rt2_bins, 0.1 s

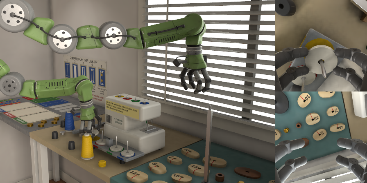R 643 -529 332, 10 0 -99, 34 94 4, 54, tips 18 -35 135, 18 35 134, -18 35 135, -18 -35 135. L 483 -58 62, 20 0 -98, 85 49 17, 42, tips 19 29 131, 18 -28 130, -18 -29 130, -18 29 130. Base. Camera -379 -1277 606, 67 71 -22, 73 -69 1

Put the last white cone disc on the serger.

0 128 128 128 128 128 128 147 128 128 128 128 128 128 128 128 128 128 128 128 128 128 125 128 128 128 201 128 128 128 128 128 128 128 128 128 128 128 128 128 128 128
